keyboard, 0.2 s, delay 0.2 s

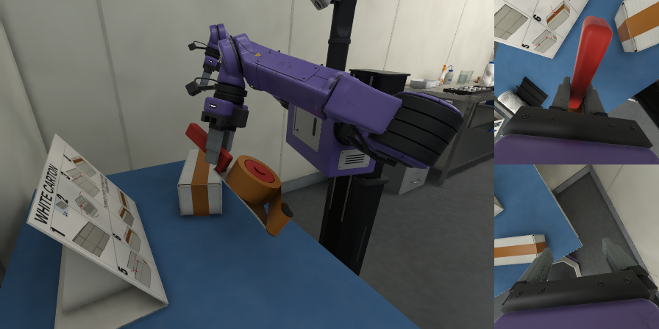R -187 151 1125, -34 94 -5, -15 0 99, 94. L -63 218 508, -21 96 -19, 50 27 82, 26. Base. Camera 473, 1 42 91, 100 -1 0

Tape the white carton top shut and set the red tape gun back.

L> d39 f16 s20 k2 e3 l4 x26
